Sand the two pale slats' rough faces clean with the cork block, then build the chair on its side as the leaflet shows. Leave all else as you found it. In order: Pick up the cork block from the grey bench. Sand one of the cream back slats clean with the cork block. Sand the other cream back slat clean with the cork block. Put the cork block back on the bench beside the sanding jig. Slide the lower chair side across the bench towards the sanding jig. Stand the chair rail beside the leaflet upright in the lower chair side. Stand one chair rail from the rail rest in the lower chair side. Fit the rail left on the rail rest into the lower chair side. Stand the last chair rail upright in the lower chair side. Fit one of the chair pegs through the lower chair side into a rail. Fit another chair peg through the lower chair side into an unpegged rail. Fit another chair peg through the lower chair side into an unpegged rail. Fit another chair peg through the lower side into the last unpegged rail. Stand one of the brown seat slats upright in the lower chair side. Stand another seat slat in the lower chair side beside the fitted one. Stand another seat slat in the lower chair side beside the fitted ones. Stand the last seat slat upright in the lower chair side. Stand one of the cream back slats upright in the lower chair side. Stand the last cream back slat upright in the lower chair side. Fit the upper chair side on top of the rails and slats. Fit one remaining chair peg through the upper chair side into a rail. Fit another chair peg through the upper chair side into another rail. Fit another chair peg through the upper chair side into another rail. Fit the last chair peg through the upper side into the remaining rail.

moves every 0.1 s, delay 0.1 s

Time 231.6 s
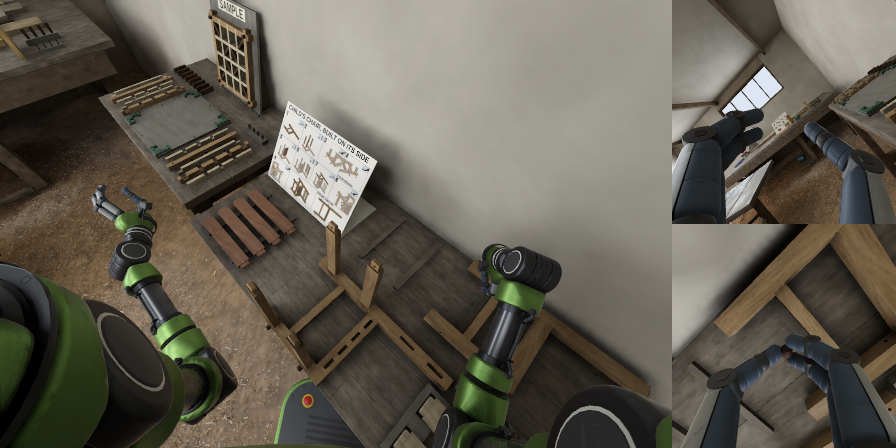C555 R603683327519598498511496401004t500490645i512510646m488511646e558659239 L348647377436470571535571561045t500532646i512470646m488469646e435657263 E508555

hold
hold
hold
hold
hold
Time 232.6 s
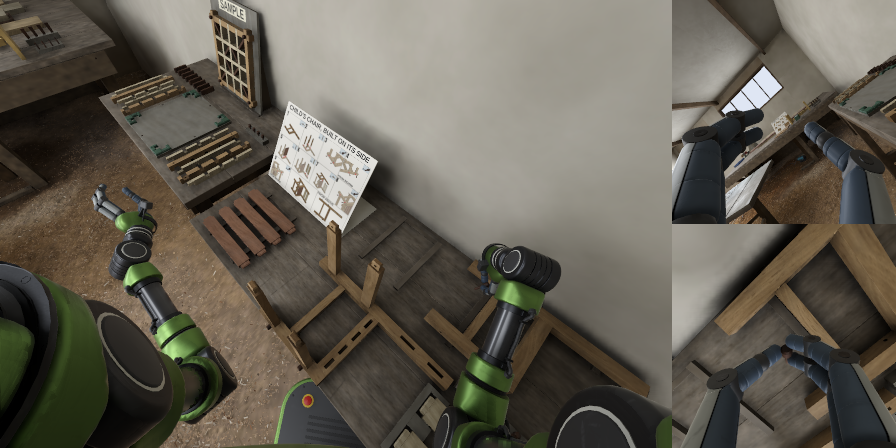C555 R601683329516599498514495401004t500490645i512510646m488511646e560659241 L348648378436470571535571561045t500532646i512470646m488469646e436657264 E508555

R439510519495484515500
R438510520495484515500t500506498i500494498m500494498
R437510520494485515500t500507497m500493497
R437509520494486515500t500508497i500493497
R437510520494486515500
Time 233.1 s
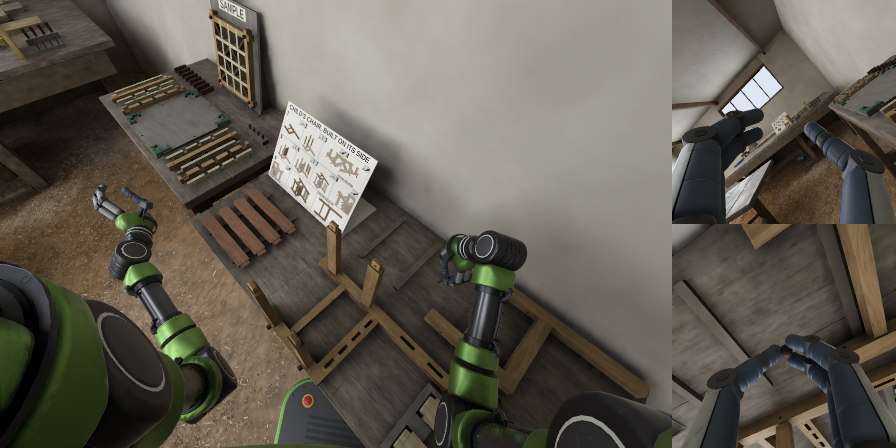C555 R575688337497600491537492407003t500490645i512510646m488510646e561658248 L348648378436470571535571561045t500532646i512470646m488469646e436657264 E508555

R437510520493486515500
R436510521493486515500
R436510521493486515500
R437510521493486515500
R438510521492485515500
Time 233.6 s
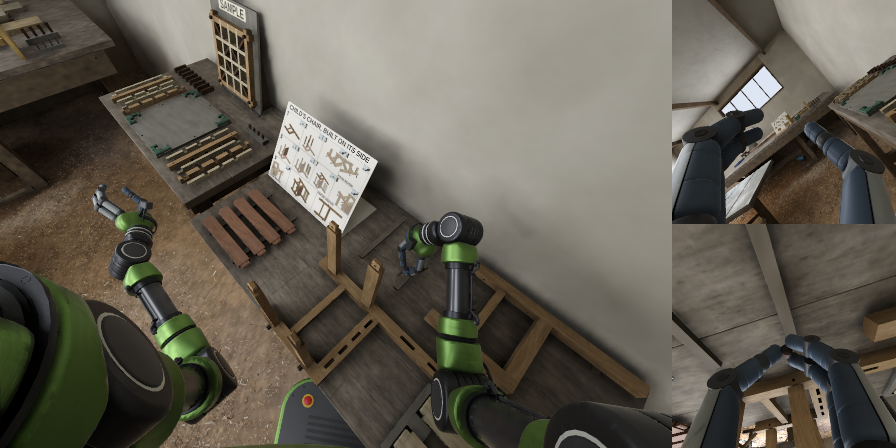C555 R547692345480595478557492418003t500490645i512510646m488510646e560656261 L348648378436470571535571561045t500532646i512470646m488469646e436657264 E508555

R438510521491485515500
R438511520493488512500
R439512519496493508500
R447517516498497504500
R458521512500499502500
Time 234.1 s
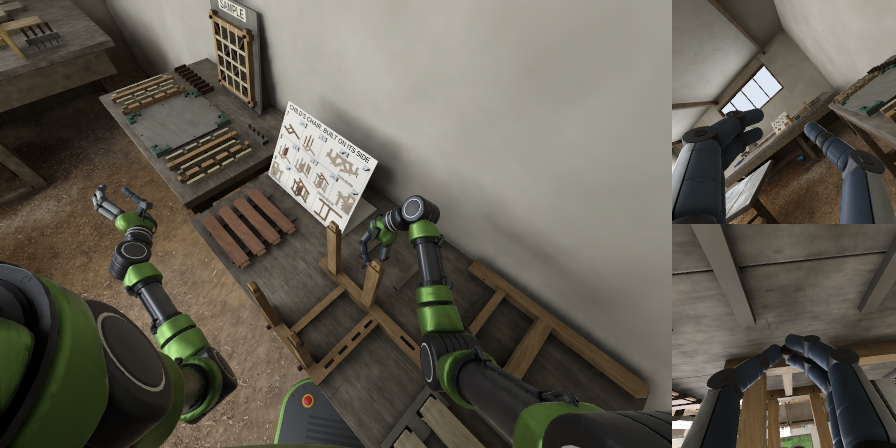C555 R519698354470588463571495430003t500490645i512510646m488510646e555650276 L348648378436470571535571561045t500532646i512470646m488469646e437657264 E508555

R475517507
R489510503
hold
Rt500505498i500495498m500495498
hold
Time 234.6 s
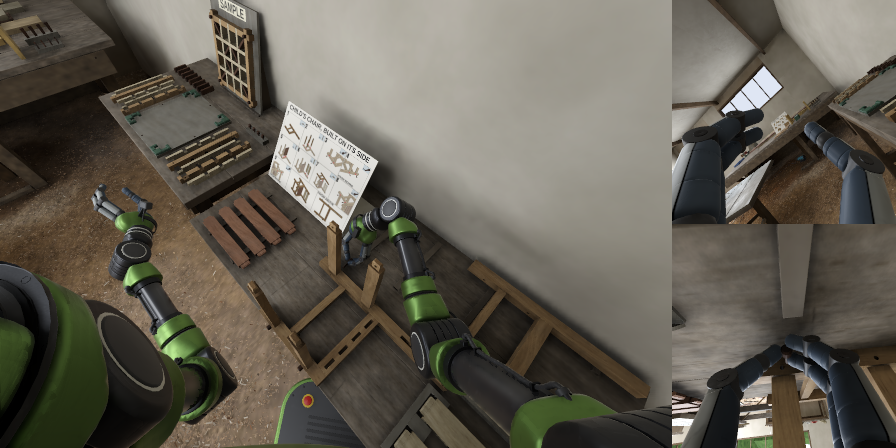C555 R512703356470588463571495430003t500490645i512510646m488510646e553649279 L348648378436470571535571561045t500532646i512470646m488469646e437657264 E508555

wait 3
R501499500
hold
hold
R501499499
hold
hold
R500499499
R498499500499501501500
R496499500
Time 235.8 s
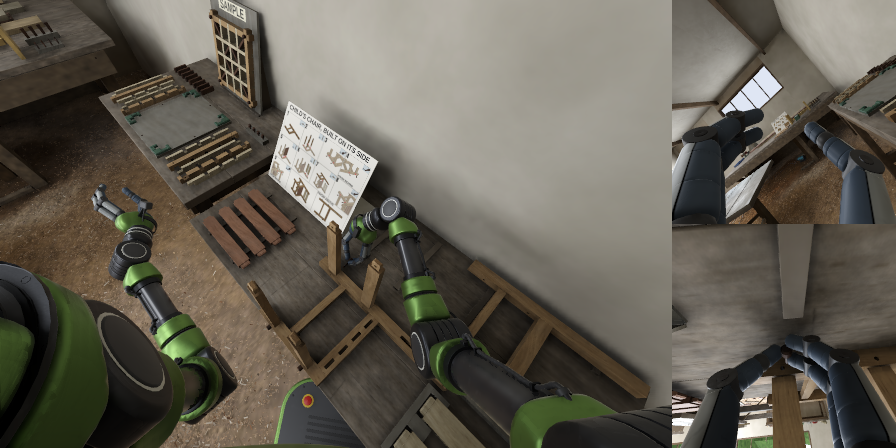C555 R512702357469588463571496430003t500490645i512510646m488510646e553649279 L348648378436470571535571561045t500532646i512470646m488469646e437657264 E508555

R495499500
R495499499500501501500
R495499497
R495499495
R496499494
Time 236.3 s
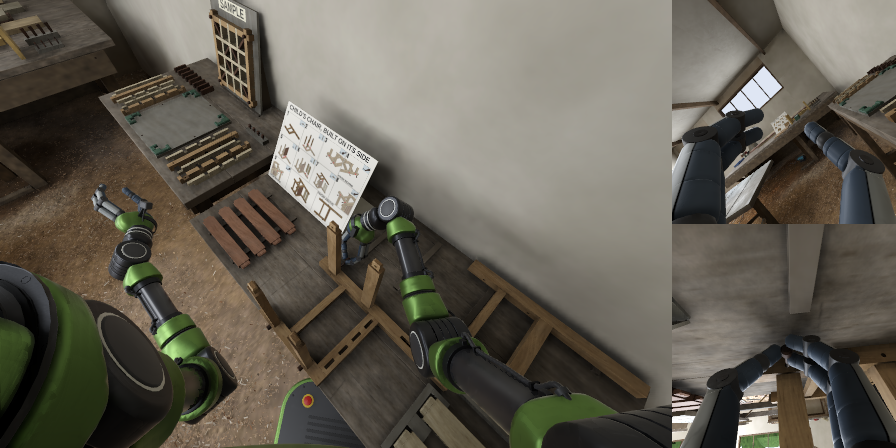C555 R510702357468587463570496429003t500490645i512510646m488510646e552649279 L348648378436470571535571561045t500532646i512470646m488469646e437657264 E508555

R496499495
R496499495
R496499495
R496500494
R496500494
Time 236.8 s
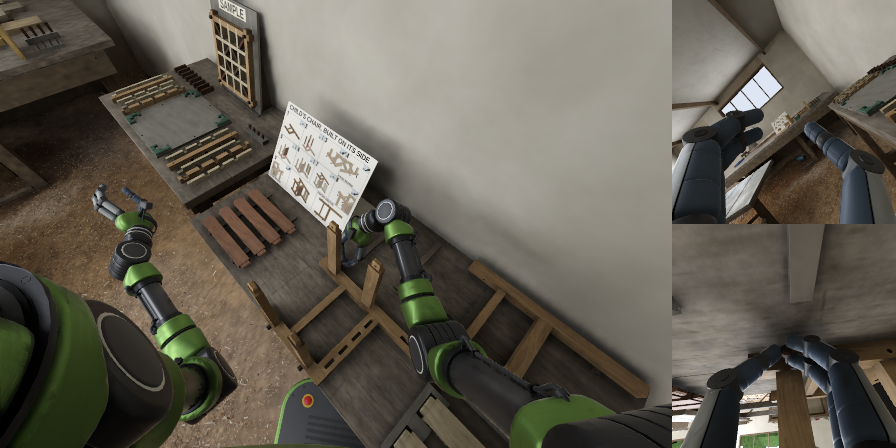C555 R508702355468587463570496429003t500490645i512510646m488510646e552649277 L348648378436470571535571561045t500532646i512470646m488469646e437657264 E508555

R496499494
R497499495
hold
hold
Rt500507498i500494498m500494498
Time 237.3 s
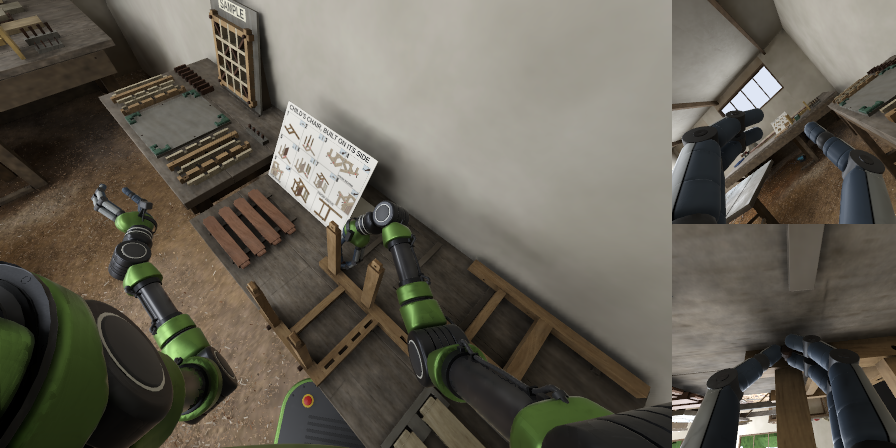C555 R507702353468587463570496429003t500490645i512510646m488510646e551650276 L348648378436470571535571561045t500532646i512470646m488469646e436657264 E508555

Rt500508497
Ri500493497m500493497
Rt500506498i500495498m500495498
Rt500502499i500498499m500498499
Rt500499500i500501500m500501500
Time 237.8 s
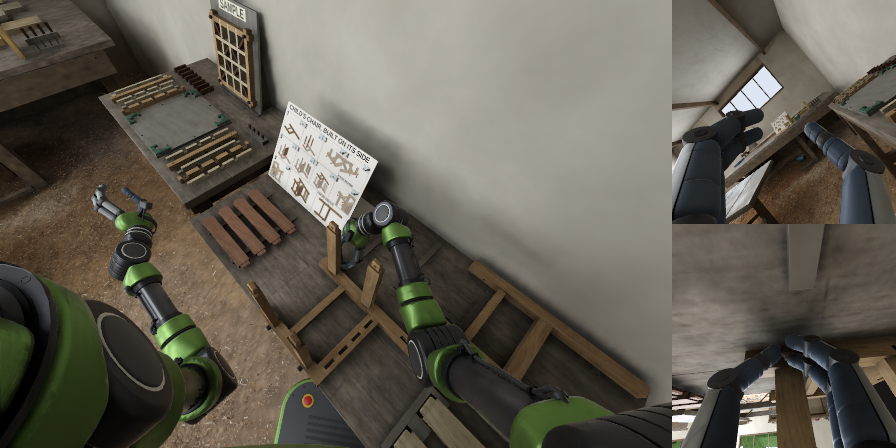C555 R506702353468587463570496429003t500490645i512510646m488510646e551650276 L348648378436470571535571561045t500532646i512470646m488469646e437657264 E508555

Rt500498500i500502500m500502500
Rt500497500i500503500m500504500
Rt500496500i500504500m500505500
Rt500494500i500505500m500505500
Rt500496500m500503500
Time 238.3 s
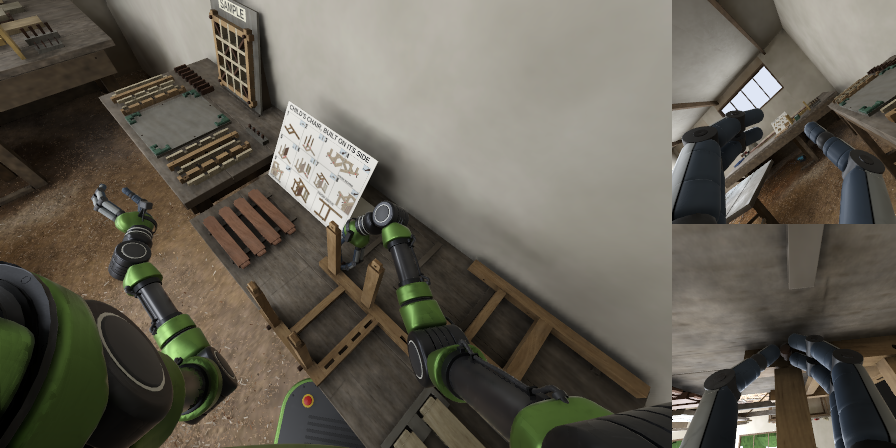C555 R506702353468587463570496429014t500484645i512515646m488515646e551650276 L348648378436470571535571561045t500532646i512470646m488469646e437657264 E508555

Ri500502500
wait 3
R501499500
R503499502
R506499504
R509500506
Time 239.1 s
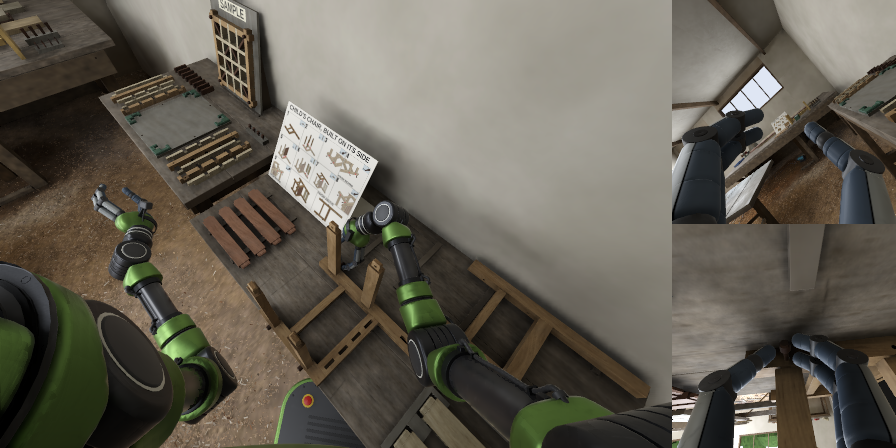C555 R507702354468587463570496429018t500482645i512517646m488517646e551650277 L348648378436470571535571561045t500532646i512470646m488469646e437657264 E508555

R510500505500499500500
R511500502500497500500
R511501497500494500500
R511502493500493500500
R510502491500492500500
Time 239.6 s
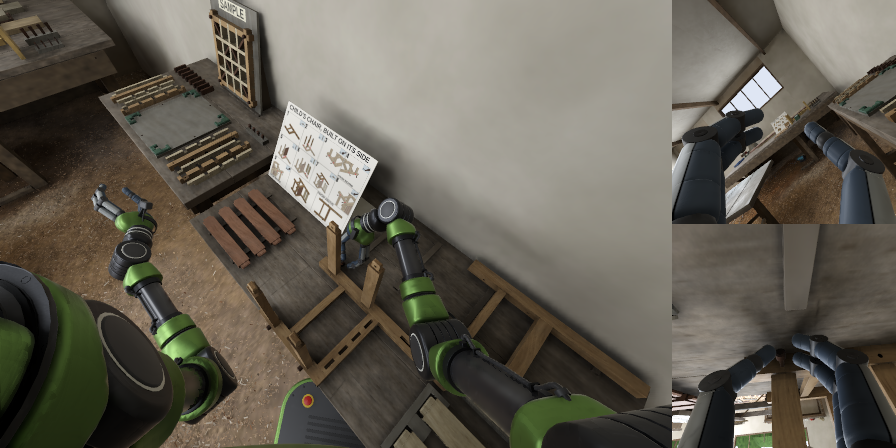C555 R512703354470587461575496434018t500482645i512517646m488517646e552649278 L348648378436470571535571561045t500532646i512470646m488469646e437657264 E508555

R506501491500494500500
R501500492
R497499493
R495499493
R494499493
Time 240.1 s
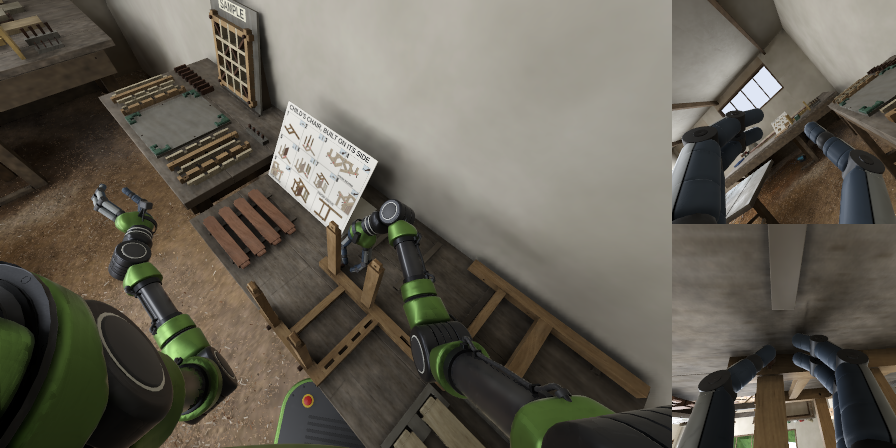C555 R512703351472587460577496437018t500482645i512517646m488517646e552649277 L348648378436470571535571561045t500532646i512470646m488469646e437657264 E508555

R494499493
R495499494
R496499495
R497499496
R497499496
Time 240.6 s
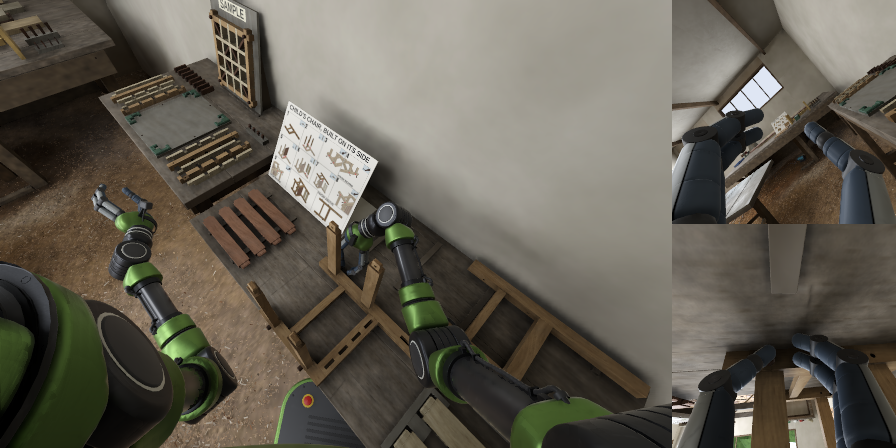C555 R510703350472587460577496437017t500482645i512517646m488517646e552650275 L348648378436470571535571561045t500532646i512470646m488469646e437657264 E508555

hold
Rt500499500
R504499501
R509499506
R513499510
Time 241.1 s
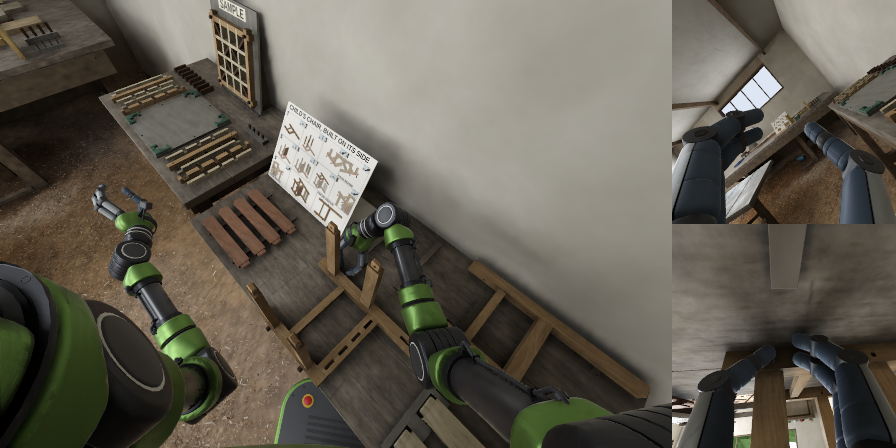C555 R510703350472587460577496437018t500482645i512517646m488517646e552650276 L348648378436470571535571561045t500532646i512470646m488469646e437657264 E508555

R514500512
R511500508
hold
hold
hold
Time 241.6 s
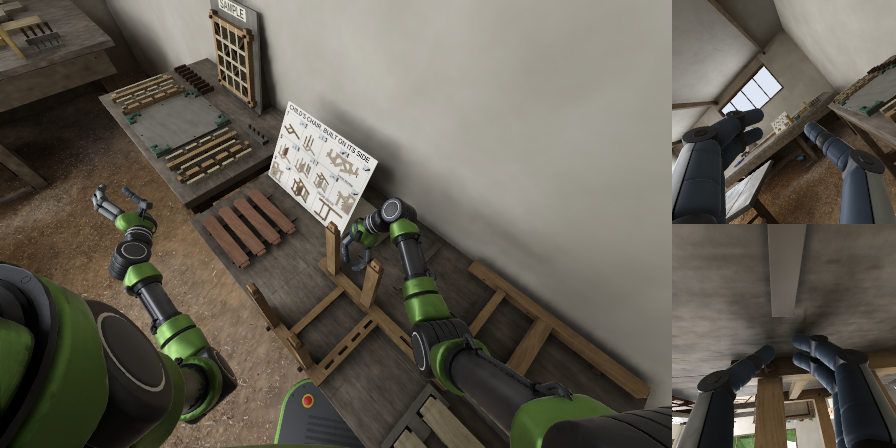C555 R514703353472587459577496437018t500482645i512517646m488517646e553649279 L348648378436470571535571561045t500532646i512470646m488469646e436657264 E508555

R510490494
R522482489
R539479482
R551483477
R558487473501503498500
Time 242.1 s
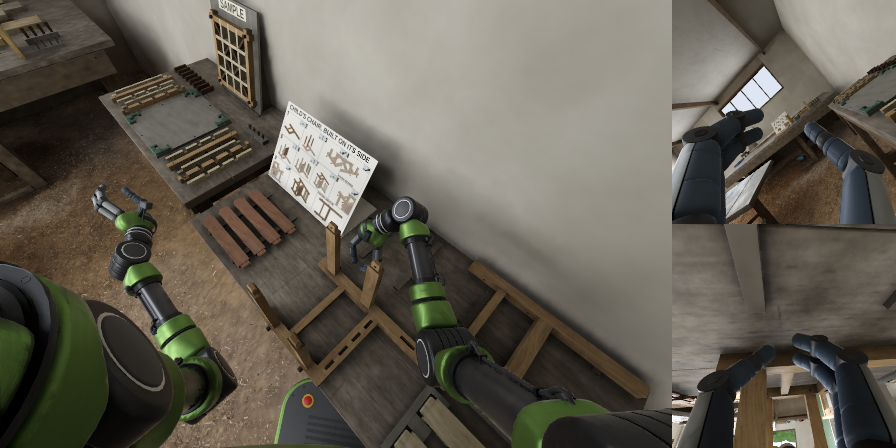C555 R524697349472587460577496437018t500482645i512517646m488517646e557651273 L349648378436470571535571561045t500532646i512470646m488469646e437657264 E508555

R560489471502506496500
R560490471504510492500
R560490471506514489500
R560490471506516486500
R560490470506517486500
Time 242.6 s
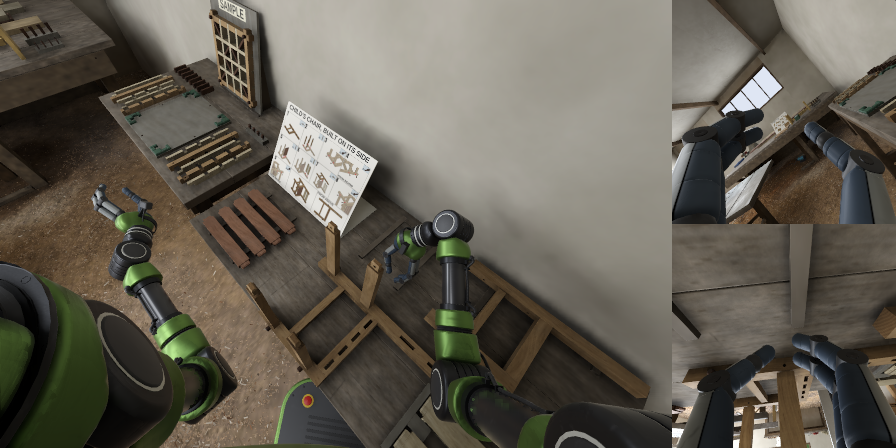C555 R552693336477593472564492423018t500482645i512517646m488517646e561657257 L348648378436470571535571561045t500532646i512470646m488469646e436657264 E508555

R561490470506516486500
R561491470506516486500
R561491471505516486500
R561491471504515486500
R561490471504515486500
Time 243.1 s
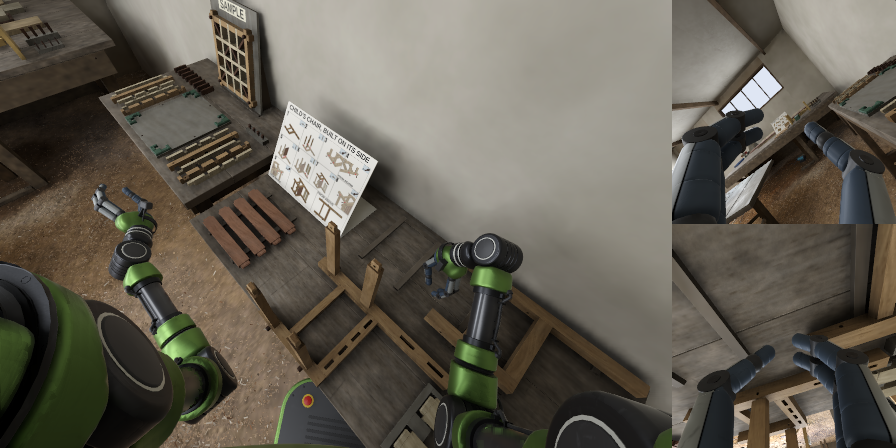C555 R575689326489598483544489411018t500482645i512517646m488517646e560659243 L348648378436470571535571561045t500532646i512470646m488469646e436657264 E508555

R561490471504515486500
R561491471504515486500
R561491471503515486500
R561491471503515485500
R561491471503515485500
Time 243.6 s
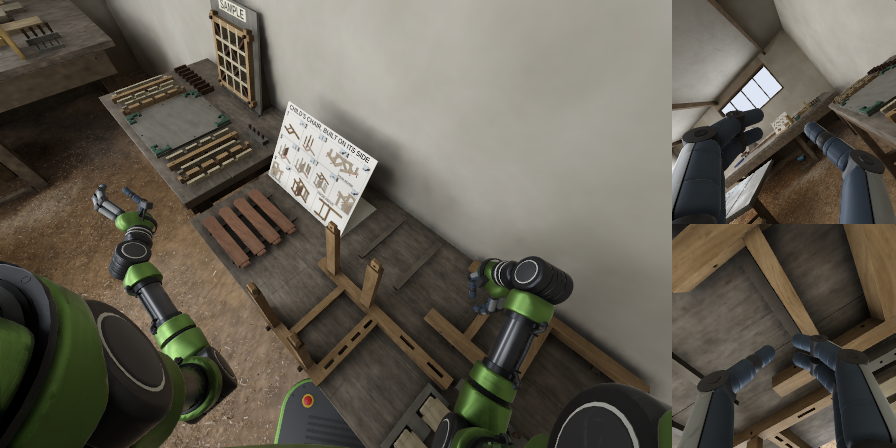C555 R604685313507599489519488403018t500482645i512517646m488517646e557659236 L348648378436470571535571561045t500532646i512470646m488469646e436657264 E508555

R561491471503515485500
R561491472502516486500
R561491472502516485500
R562491472501517485500
R561491472501517484500
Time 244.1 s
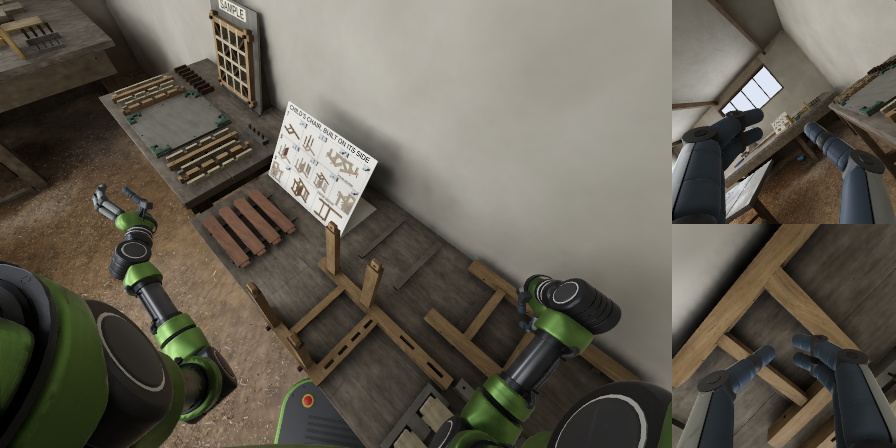C555 R627682303522597490497490401018t500482645i512517646m488517646e556659236 L348648378436470571535571561045t500532646i512470646m488469646e436657264 E508555

R561491472501517484500
R560491473501518484500
R556492475500517485500
R540494482500512489500
hold
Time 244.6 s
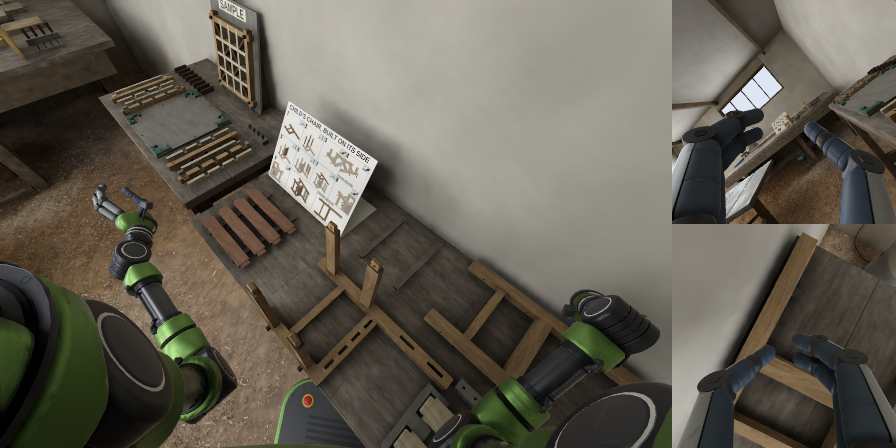C555 R650678292538591483471495404018t500482645i512517646m488517646e559659238 L348648378436470571535571561045t500532646i512470646m488469646e436657264 E508555

R508499497500502497500
hold
hold
hold
B499502500
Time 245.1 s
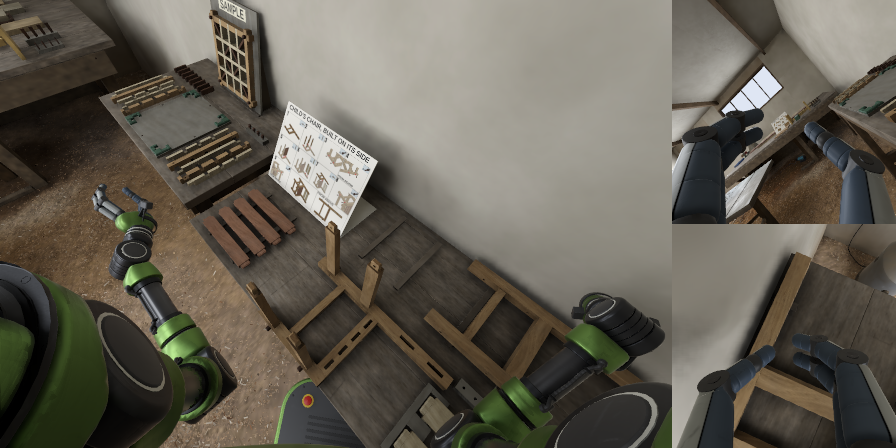C555 R653678291540590483469495405018t500482645i512517646m488517646e560659238 L348648378436470571535571561045t500532646i512470646m488469646e436657264 E508555

B497510500
B493521500
R497497498 B490532500
B486541500
B483550500
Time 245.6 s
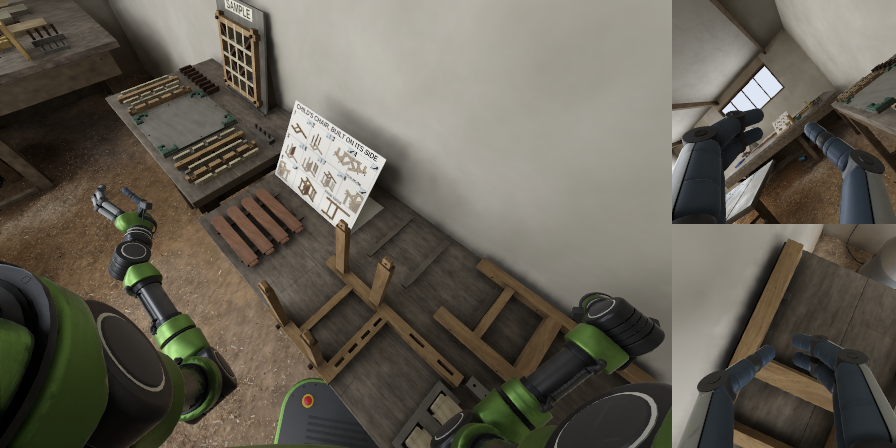C555 R652678291540590483469495405018t500482645i512517646m488517646e561659238 L348648378436470571535571561045t500532646i512470646m488469646e438657265 E508555

B481557500
B480561500
B479564500
B479565500
B479564500
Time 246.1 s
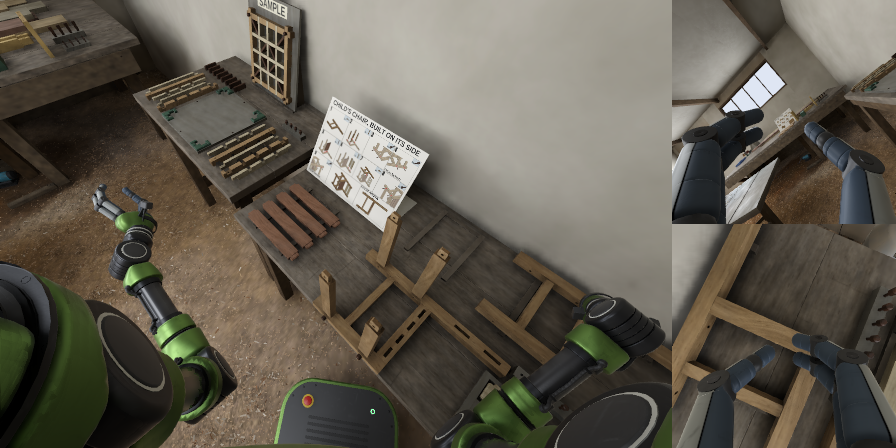C555 R652678291540590483469495405018t500482645i512517646m488517646e559659238 L348648378436470571535571561045t500532646i512470646m488469646e436657264 E508555

B480561500
B481556500
B483549500
B486541501
B490531501
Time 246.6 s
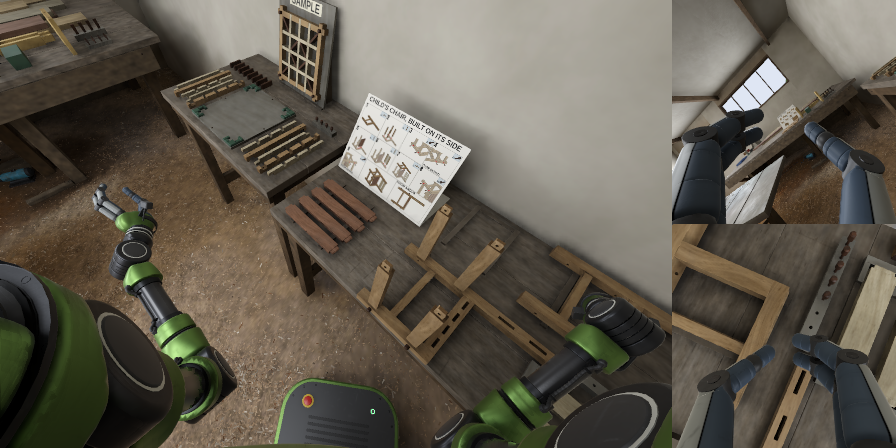C555 R653677291540590483469495405018t500482645i512517646m488517646e561659238 L349648378436470571535571561045t500532646i512470646m488469646e438657265 E508555

B493521500
hold
hold
hold
hold
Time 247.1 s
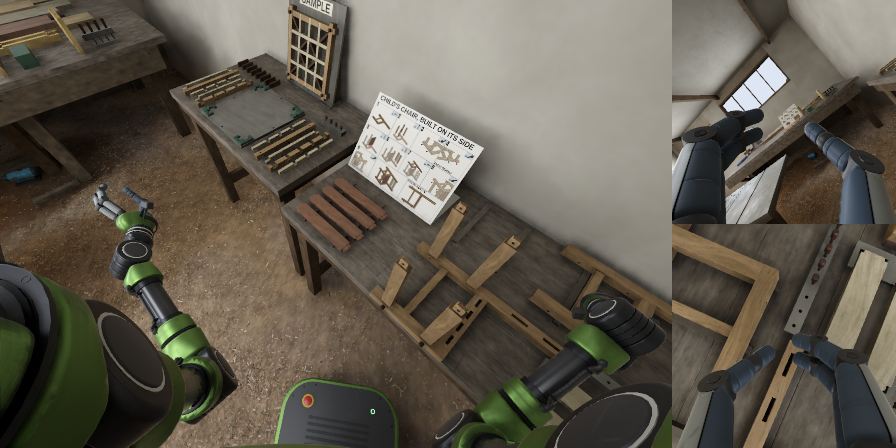C555 R653678291540590483469495405018t500482645i512517646m488517646e559659238 L349648378436470571535571561045t500532646i512470646m488469646e436657264 E508555

hold
hold
R510505487499504495500
R523513475497509491500
R532520465496512488500
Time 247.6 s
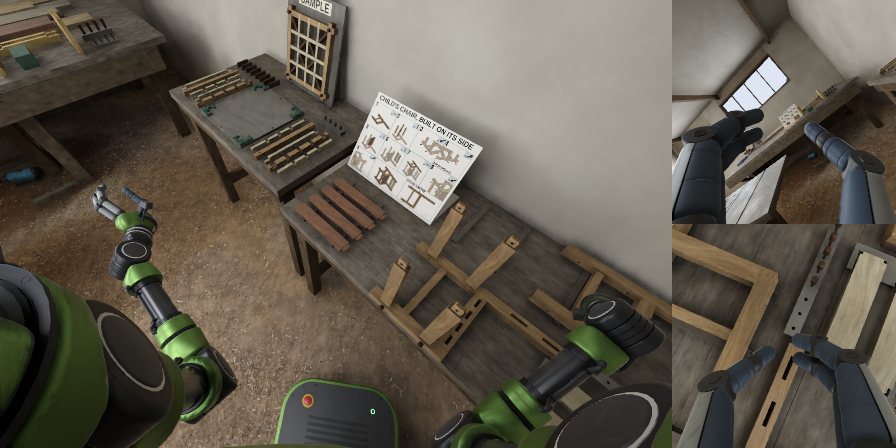C555 R656679288543588480465496406018t500482645i512517646m488517646e559659237 L348648378436470571535571561045t500532646i512470646m488469646e437657264 E508555

R534521462495513487500
R534521461495513486500
R534520461495514485500
R534520461495514485500
R532519464495513486500
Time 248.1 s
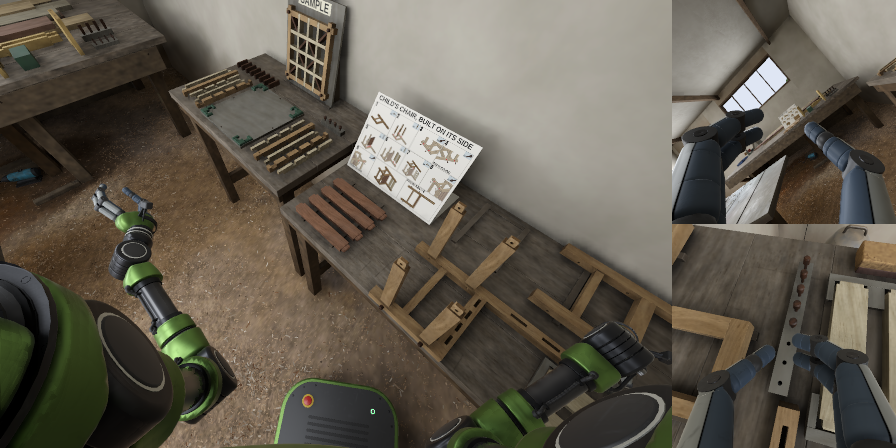C555 R670688272554577464447498415018t500482645i512517646m488517646e557659236 L348648378436470571535571561045t500532646i512470646m488469646e436657264 E508555

R523514474
R512507486498504495500
hold
R500500499
hold
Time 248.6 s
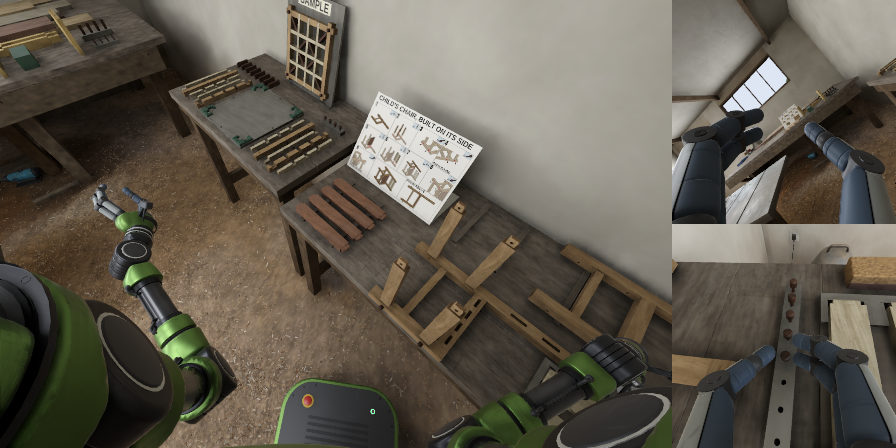C555 R676691265557571458441500419018t500482645i512517646m488517646e557659237 L348648378436470571535571561045t500532646i512470646m488469646e436657264 E508555

hold
hold
R501503499
R502506499500501500500
R503509499
R502510500
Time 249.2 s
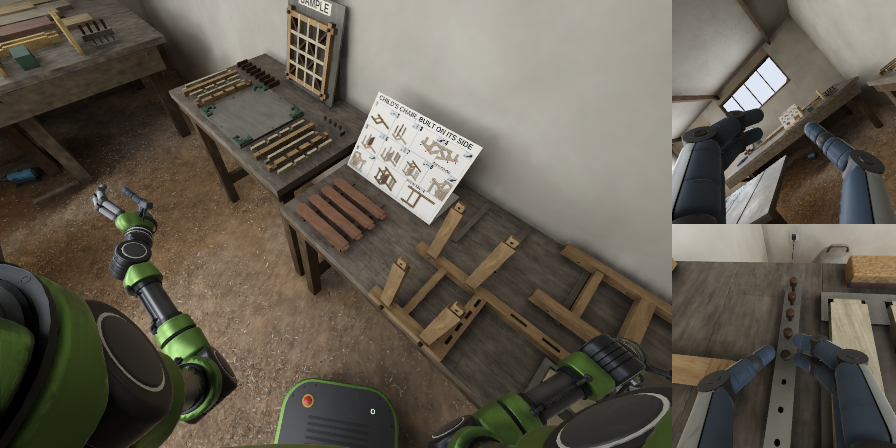C555 R677693266557571458440500420018t500482645i512517646m488517646e558659237 L348648378436470571535571561045t500532646i512470646m488469646e436657264 E508555

R501511500
R500511499
R500509499
R500507499
R500504499
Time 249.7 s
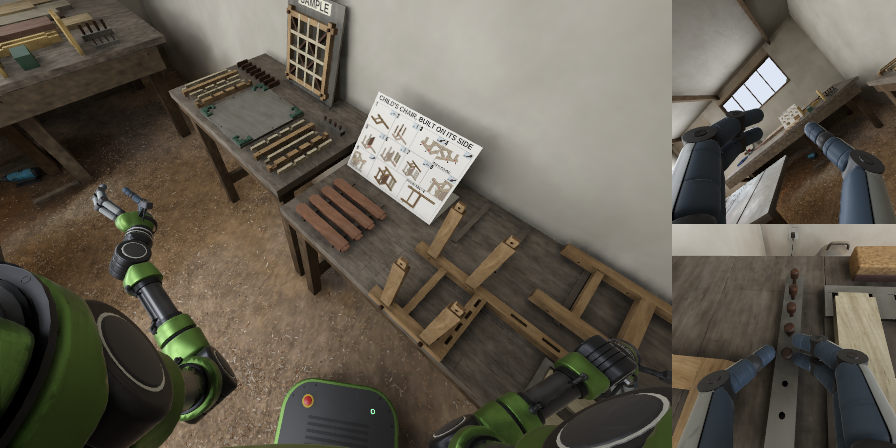C555 R677697266556571457440500420018t500482645i512517646m488517646e558659237 L348648378436470571535571561045t500532646i512470646m488469646e436657264 E508555

hold
hold
hold
Rt500505500i500495500m500496500
hold
Ri500495500m500496500
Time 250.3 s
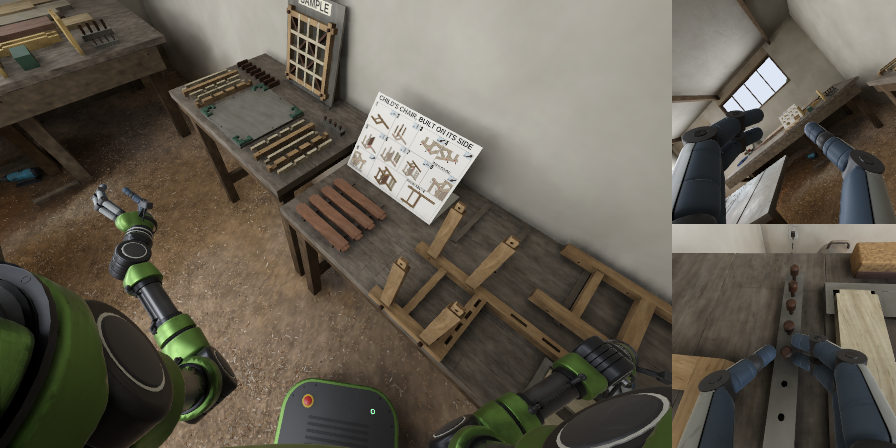C555 R677698266557571457440500420012t500485645i512514647m488514646e558659237 L348648378436470571535571561045t500532646i512470646m488469646e436657264 E508555

Rt500505500i500495500m500496500
Rt500505500i500495500m500496500
Rt500505500i500495500m500496500
Rt500502499i500498499m500499499
Rt500505497i500496497m500496498
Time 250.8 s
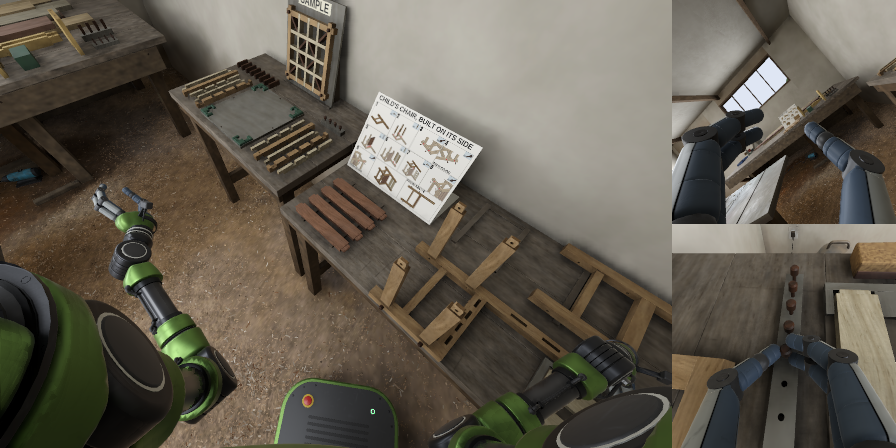C555 R677698266557571457440500420005t500488646i512510647m488511647e558659237 L348648378436470571535571561045t500532646i512470646m488469646e436657264 E508555

Rt500509495i500493496m500494497
R500500499m500493497
hold
Rt500507497m500492497
hold
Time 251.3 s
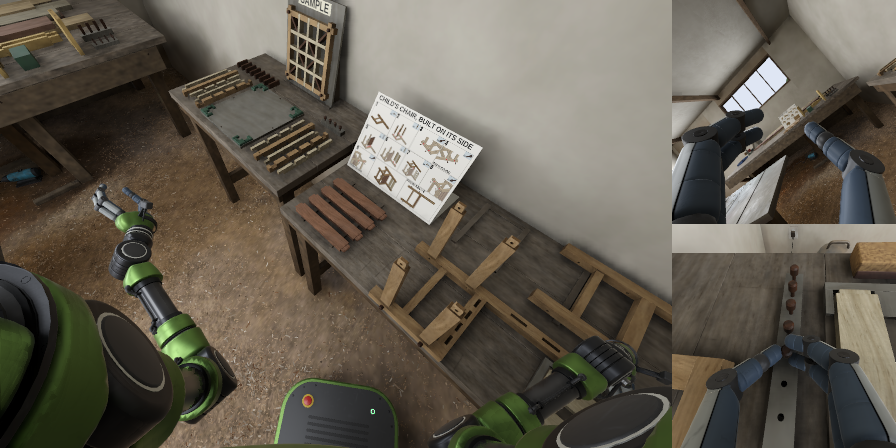C555 R677698266556571457440500420003t500490644i512510646m488511646e558659237 L348648378436470571535571561045t500532646i512470646m488469646e436657264 E508555

hold
R500498499499500497500
R500495499498500496500
R500494499497500494500
R501494498496500494500
R502495498
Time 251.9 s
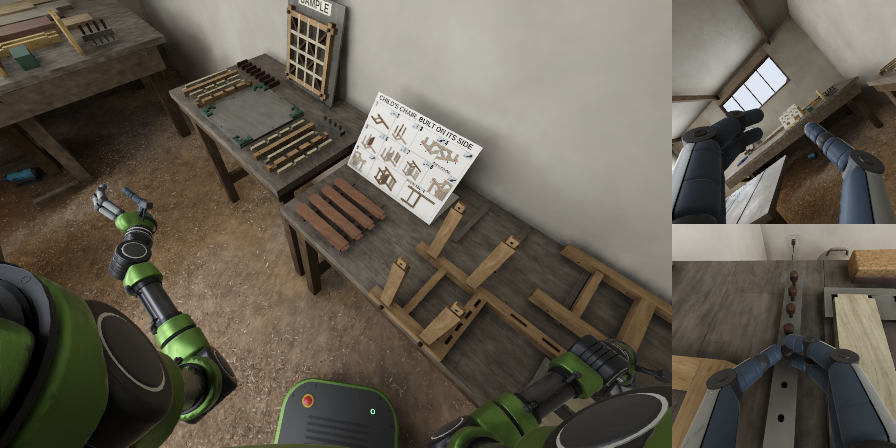C555 R677696265560566455440501420003t500490644i512510646m488511646e556659236 L348648378436470571535571561045t500532646i512470646m488469646e436657264 E508555

R503495497
R503494497
R502493497t500505498i500495499m500494498
R501489498t500504499i500496499m500495498
R501486498
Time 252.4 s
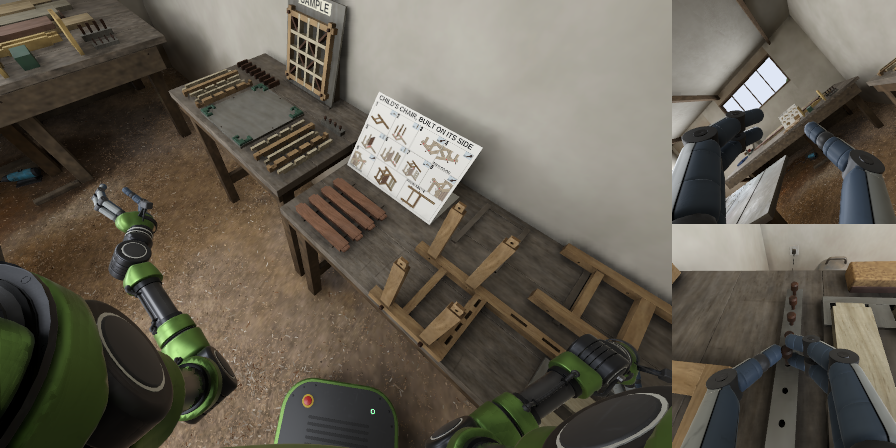C555 R678693265562564454440500420003t500490645i512510646m488511646e556659236 L348648378436470571535571561045t500532646i512470646m488469646e436657264 E508555

R500488498
R500493499
hold
hold
hold
R492497511499495506500
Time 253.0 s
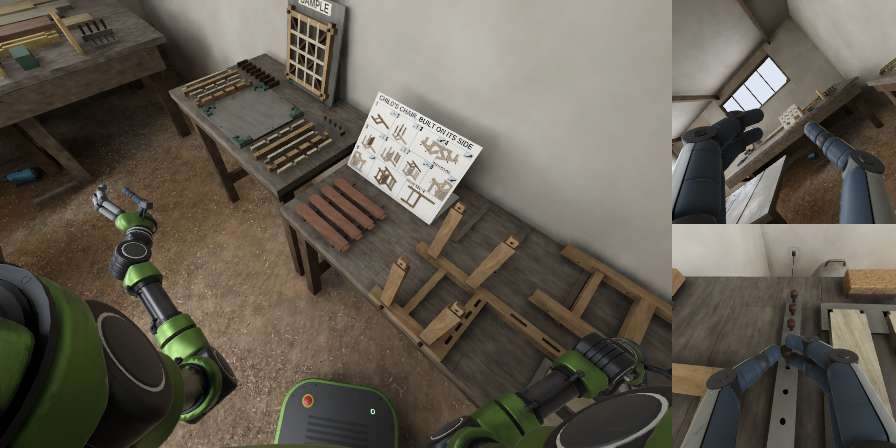C555 R678690265561564454440500420004t500489645i512510646m488511646e557659236 L348648378436470571535571561045t500532646i512470646m488469646e436657264 E508555

R483495524499491512500
R475493535498487517500
R471493539498486519500
R470494541498486519500t500506497i500495498m500494498
R469495542499486519500t500507497i500494498
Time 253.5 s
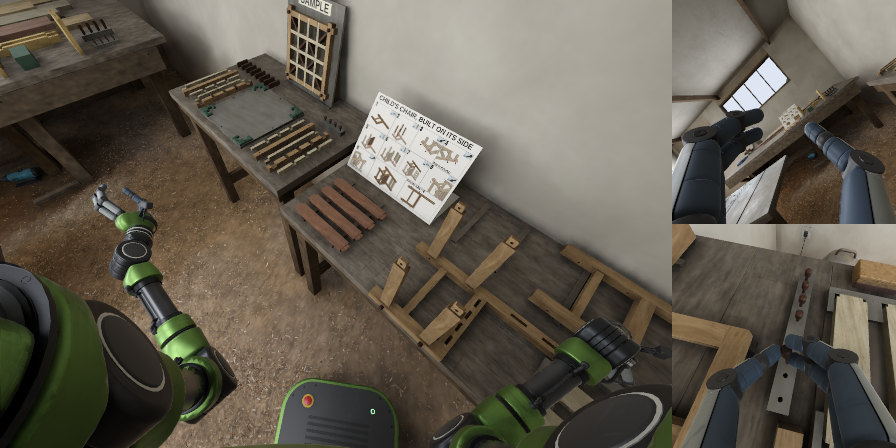C555 R667688280552577462457485411003t500490645i512510646m488511646e559659238 L348648378436470571535571561045t500532646i512470646m488469646e436657264 E508555

R469496544499486519500t500508497m500493497
R468497545499486520500t500507497
R467499546498486520500i500494497m500492497
R467501546498486520500
R467502546498486519500
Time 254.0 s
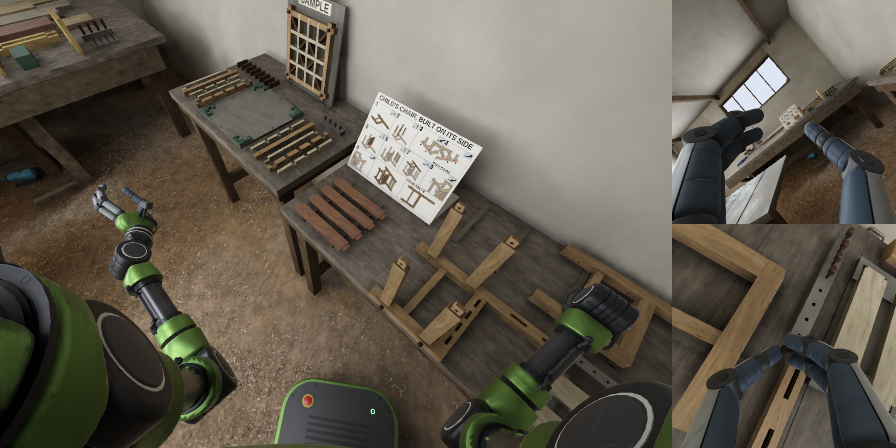C555 R654688298538587469480475405003t500490645i512509646m488511646e566658244 L348648378436470571535571561045t500532646i512470646m488469646e436657264 E508555

R468503546499487519500
R468505546499487520500
R468507545499487520500
R469509543498486520500
R470510542498486519500
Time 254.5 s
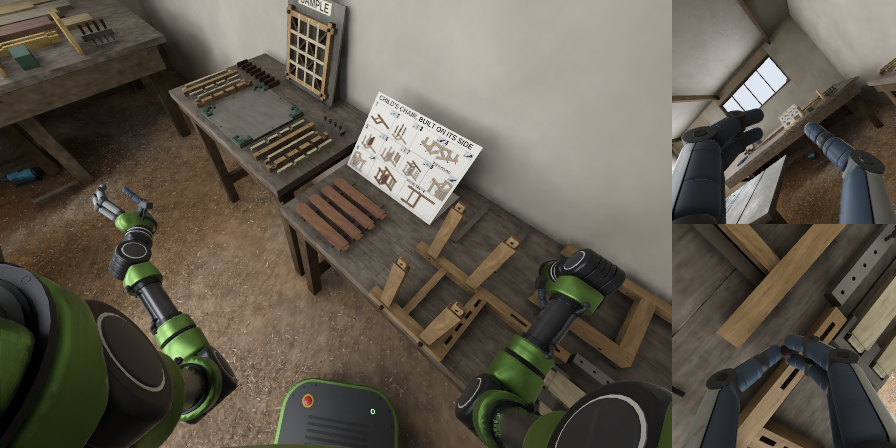C555 R640691317519594472506470405003t500490645i512509646m488511646e574656255 L348648378436470571535571561045t500532646i512470646m488469646e436657264 E508555

R472511540499486519500
R473512539499486519500
R474512536499486519500
R476513534499486519500
R478513531499487519500
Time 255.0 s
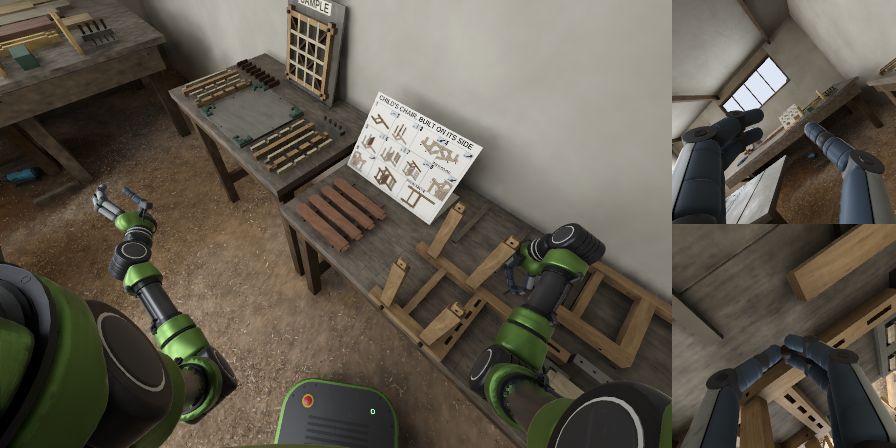C555 R628696333499596471534473410003t500490645i512509646m488511646e582650267 L348648378436470571535571561045t500532646i512470646m488469646e436657264 E508555

R480513528499487519500
R483512525499487519500
R485511521499486519500
R488509517499486519500
R489507513499487519500
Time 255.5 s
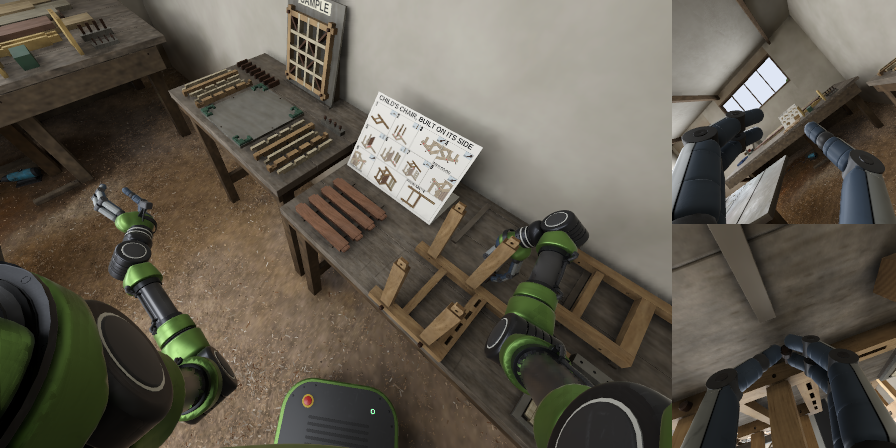C555 R620701344479591466557483420003t500490645i512509646m488511646e590641280 L348648378436470571535571561045t500532646i512470646m488469646e436657264 E508555

R489504507499488517500
R488502502499490514500
R491500499500493509500
hold
hold
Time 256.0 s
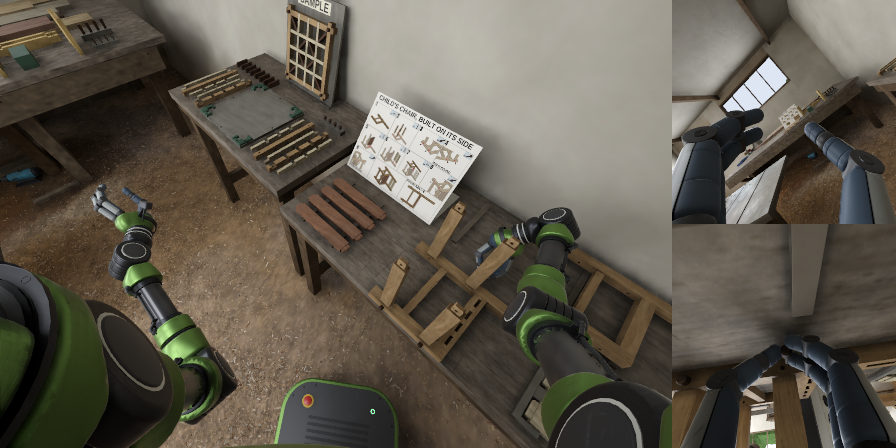C555 R616703346467586461570494429003t500490645i512509646m488511646e596634288 L348648378436470571535571561045t500532646i512470646m488469646e436657264 E508555

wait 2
R499499500
R497499500
R495499501
R493499500
R494499499
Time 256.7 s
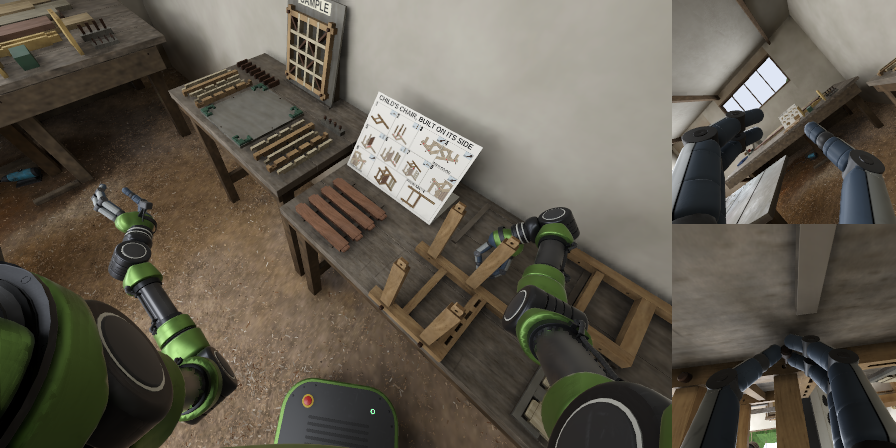C555 R615703346467586461570494429003t500490645i512509646m488511646e595634288 L348648378436470571535571561045t500532646i512470646m488469646e436657264 E508555

R494499497
R495499495
R495500494
R495500495
R495499495
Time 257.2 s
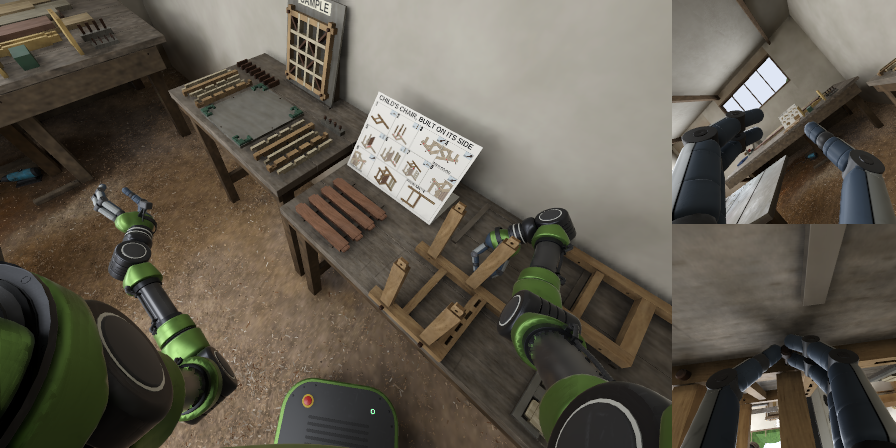C555 R613703345467586461570494429003t500490645i512509646m488511646e593637285 L348648378436470571535571561045t500532646i512470646m488469646e436657264 E508555

R495499495
R495499494
R495499495
R495499495
R496500495
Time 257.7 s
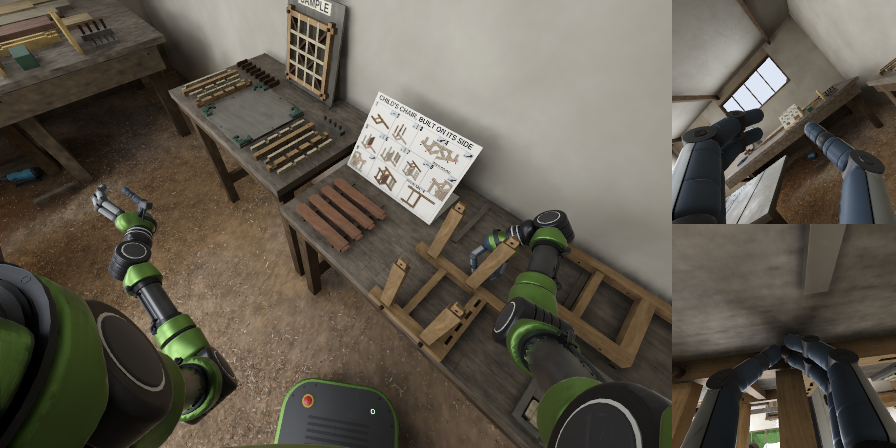C555 R611702343467586461570494429003t500490645i512509646m488511646e591639283 L348648378436470571535571561045t500532646i512470646m488469646e436657264 E508555

hold
R499499498
hold
hold
Rt500505498i500496499m500494497
